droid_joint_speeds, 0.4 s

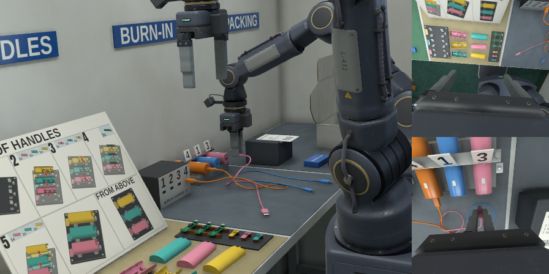R joints 8 45 0 69 -22 64 0, 580 -306 69, 0 1 -100, 2 -100 -1, 11. L joints -17 -1 0 87 -19 99 15, 353 240 360, 0 0 -100, 0 -100 0, 110. Torso joints 467. Base. Camera -199 1194 488, 50 -84 -21, -87 -49 -6

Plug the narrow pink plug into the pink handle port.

[0.05, 0.12, -0.01, -0.12, 0.00, -0.03, -0.04, 1.00, 0.00, 0.00, 0.00, 0.00, 0.00, 0.00, 0.00, 0.00, 0.000, 0.000, 0.000, 0.000]
